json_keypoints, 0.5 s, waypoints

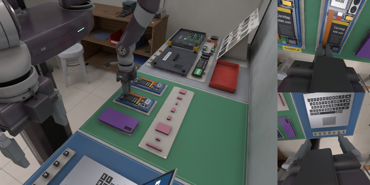R 299 -286 1066, 0 0 -100, 0 -100 0, 94. L 265 186 832, 0 0 -100, -9 -100 0, 12. Base. Camera 550 -417 1362, -27 73 -63, 93 37 2
{"right": {"points": [299.5, -285.9, 1185.7, 299.2, -228.8, 1065.8, 299.2, -342.8, 1065.6]}, "left": {"points": [264.5, 185.9, 952.1, 263.2, 169.9, 832.1, 266.2, 201.3, 832.1]}, "base": [0.0, 0.0, 0.000]}

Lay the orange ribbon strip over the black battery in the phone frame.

{"right": {"points": [299.4, -286.1, 1185.7, 299.1, -228.8, 1065.9, 299.1, -342.8, 1065.6]}, "left": {"points": [265.1, 186.5, 952.5, 263.0, 163.1, 832.6, 267.4, 209.5, 832.5]}, "base": [0.1, -0.1, 0.000]}
